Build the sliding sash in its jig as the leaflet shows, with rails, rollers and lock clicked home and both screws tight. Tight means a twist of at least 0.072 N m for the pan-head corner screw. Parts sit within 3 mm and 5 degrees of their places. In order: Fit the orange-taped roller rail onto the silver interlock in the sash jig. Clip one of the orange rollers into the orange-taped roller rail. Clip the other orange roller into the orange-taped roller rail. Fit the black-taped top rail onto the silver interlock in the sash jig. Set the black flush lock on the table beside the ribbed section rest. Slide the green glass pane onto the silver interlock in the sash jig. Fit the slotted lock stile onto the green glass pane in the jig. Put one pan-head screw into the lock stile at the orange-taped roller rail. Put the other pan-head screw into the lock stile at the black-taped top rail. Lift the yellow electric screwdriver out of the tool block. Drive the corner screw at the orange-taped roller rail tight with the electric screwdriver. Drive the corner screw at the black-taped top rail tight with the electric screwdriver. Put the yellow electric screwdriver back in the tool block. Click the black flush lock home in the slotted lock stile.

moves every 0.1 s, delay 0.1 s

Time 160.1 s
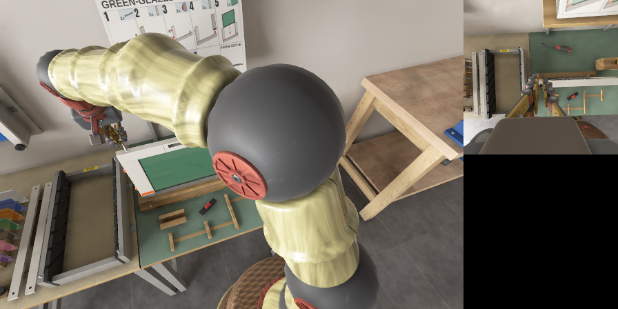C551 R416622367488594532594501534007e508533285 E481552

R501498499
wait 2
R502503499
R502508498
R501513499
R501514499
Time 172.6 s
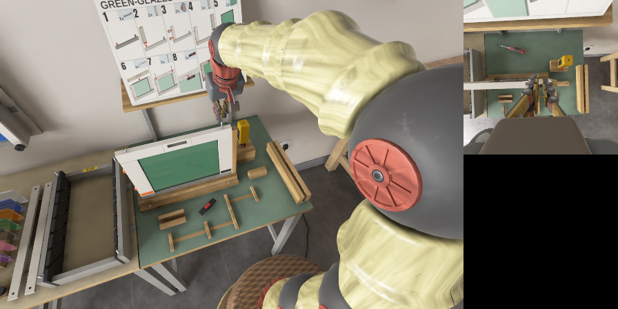C551 R490621393489594532594499534007e534528276 E481552

hold
R502500500
hold
hold
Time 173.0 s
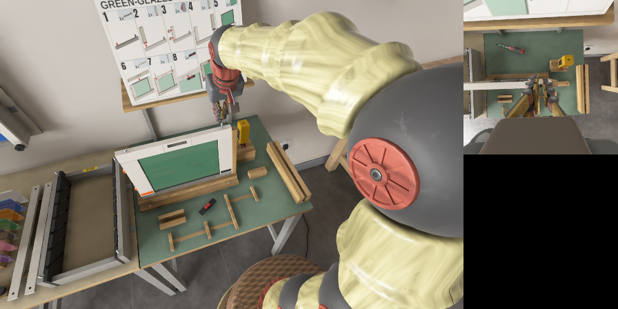C551 R490622393489594532594499534007e534528277 E481552

hold
R501503499501500500500
R502508498502500500500
R502513498
R501514499501500501500
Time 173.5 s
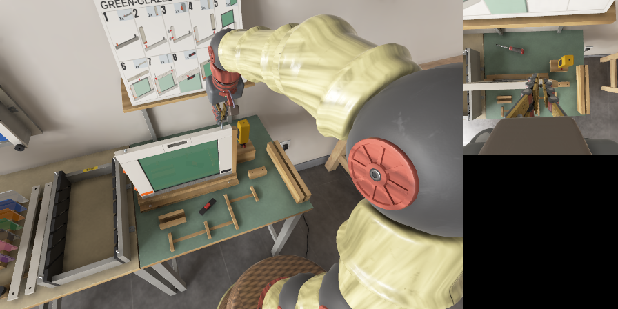C551 R490624393490594533594498534007e534528276 E481552

R501513500
R502510499500500500515
R502505499
hold
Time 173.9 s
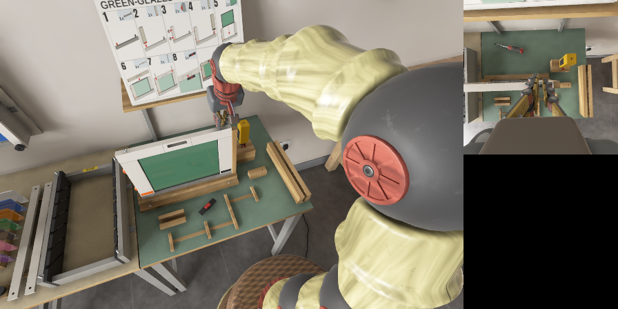C551 R490630393489594533594499534007e533529278 E481552

hold
hold
hold
R501499499
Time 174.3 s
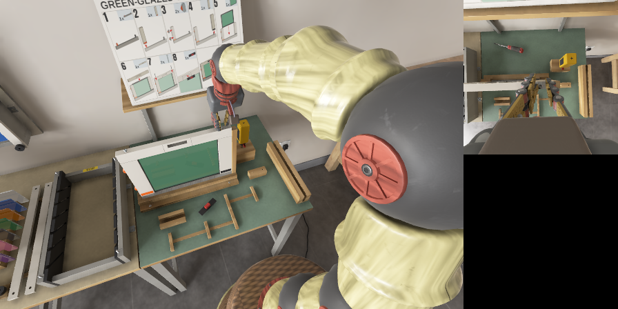C551 R490630393489594533594499534022e533529278 E481552

R502492497
R503484495
R502482498500501502500
R501487503500502503539
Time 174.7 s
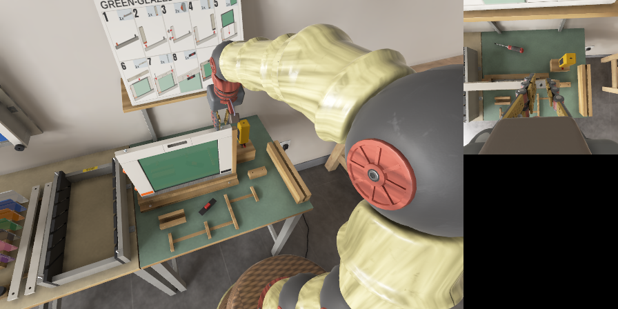C551 R490627392489594533594499534022e534529276 E481552

R501495513500504505500
R500501521499506507500
R504507526498506507500
R511513528499504505500
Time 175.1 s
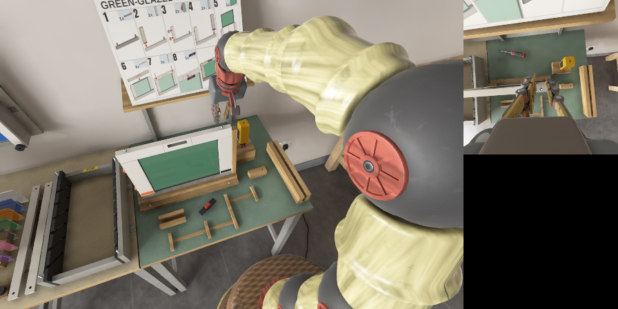C551 R490625398484593534596506528023e533529280 E481552

R519520528500501503500
R525525526502498501500
R530528524504497500500
R532528521506498499500
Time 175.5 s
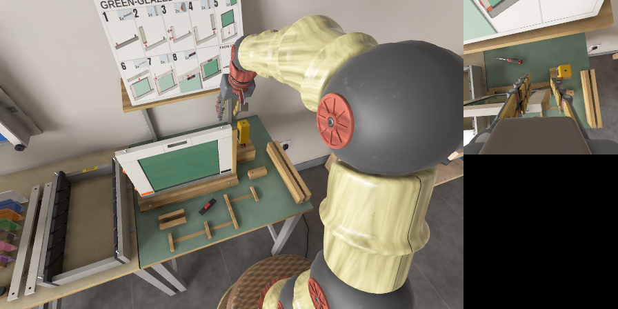C551 R497634410481592533596511526051e532532291 E481552

R531527515507498499500
R527525508507498499500
R522526498507498497500
R516527491508498496500
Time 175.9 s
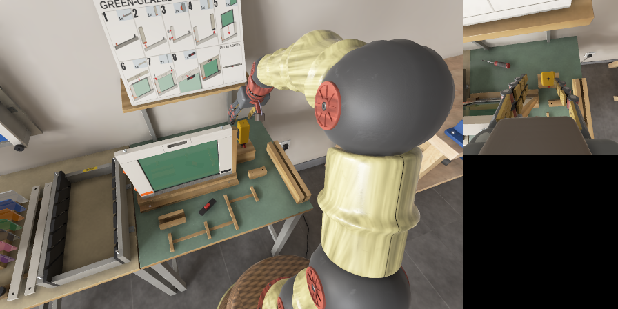C551 R509646417480590540595508531061e534535297 E481552

R509524491507498496500
R503517495505498496500
R500509498
hold
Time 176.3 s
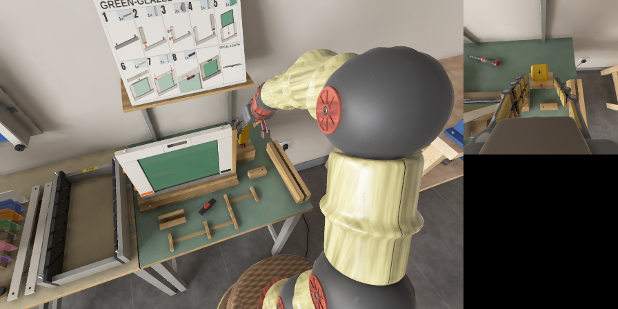C551 R513657415484586547594499534061e535536297 E481552

hold
hold
hold
hold
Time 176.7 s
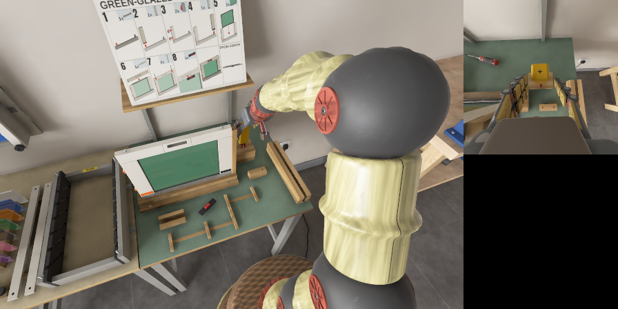C551 R513658415484586548594499534061e535536297 E481552

hold
hold
R499506502501500501500
R497514506
R497518509
